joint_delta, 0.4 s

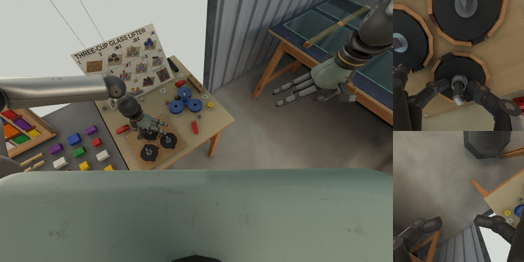R joints -18 129 17 127 -62 25 56, 411 -360 330, 0 0 -100, 0 100 0, 45, tips 0 -32 129, 23 101 131, 0 31 130, -23 101 131. L joints 78 49 -111 107 -61 -14 60, 442 240 38, 1 -6 -100, -9 99 -6, 26, tips 0 23 145, 23 -79 145, 0 -21 146, -23 -88 141. Torso joints 881. Base. Camera 116 -1 726, 42 0 -91, -1 -100 0

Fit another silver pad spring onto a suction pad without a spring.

R500500500500500500500499t500500500i500503497m500500500r500503497 L508504505511489504508505t500502500i500481488m500498500r500491494 B500500500
